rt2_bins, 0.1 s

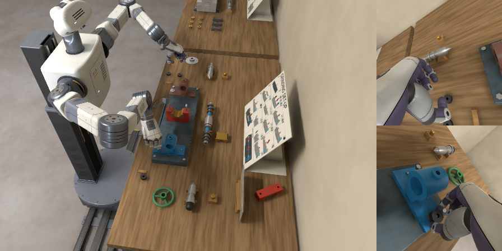R 423 -199 66, 0 0 -100, 51 -86 0, 11, tips 15 29 125, 15 66 125, 7 45 70, -10 42 62, -22 41 56. L 430 342 131, 0 -1 -100, -94 -34 0, 19, tips 17 -23 107, 17 -71 108, 6 -43 75, -10 -40 66, -21 -39 59. Base. Camera 689 -1043 1145, -9 67 -74, 99 14 0

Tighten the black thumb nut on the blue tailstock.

0 128 128 128 128 128 128 213 128 126 128 128 130 128 128 128 128 128 128 128 128 128 128 128 128 128 128 128 128 204 128 128 128 128 128 128 128 128 128 128 128 128 128 128 128 128 128 128
